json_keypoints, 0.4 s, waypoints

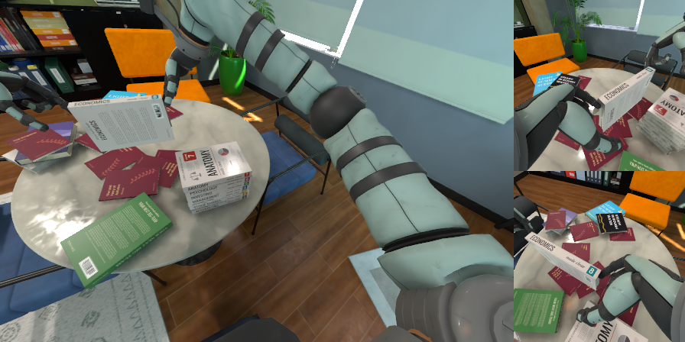R 635 -31 1023, -42 47 -77, 89 7 -44, 41, tips 13 3 104, 13 76 105, 5 37 63. L 637 164 1011, -32 -59 -74, -93 33 15, 41, tips 13 -3 104, 12 -75 106, 5 -37 62. Base. Head -25 34. Camera 218 -37 1240, 57 -35 -74, -40 -91 12
{"right": {"points": [685.3, -87.8, 1115.9, 607.5, -33.2, 1036.5, 662.1, -28.9, 1009.4], "thumb": [12.7, 2.6, 104.2], "index": [13.0, 76.0, 104.8], "middle": [5.3, 36.7, 62.8]}, "left": {"points": [676.0, 235.2, 1099.8, 609.1, 174.2, 1015.5, 665.6, 154.5, 1006.6], "thumb": [12.9, -2.7, 104.2], "index": [12.4, -74.8, 105.8], "middle": [5.4, -37.0, 62.1]}, "base": [0.0, 0.0, 0.000], "head": [-0.433, 0.593]}

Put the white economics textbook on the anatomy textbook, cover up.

{"right": {"points": [683.9, -82.6, 1115.4, 606.0, -28.7, 1035.9, 659.5, -22.8, 1010.0], "index": [19.0, 73.7, 105.8], "middle": [5.4, 36.7, 62.9]}, "left": {"points": [675.0, 231.9, 1099.5, 606.7, 171.6, 1015.3, 664.8, 150.3, 1006.6], "thumb": [13.6, -2.7, 104.0], "index": [18.4, -79.8, 104.8], "middle": [5.3, -36.1, 62.8]}, "base": [-2.8, 0.2, -0.024], "head": [-0.431, 0.592]}
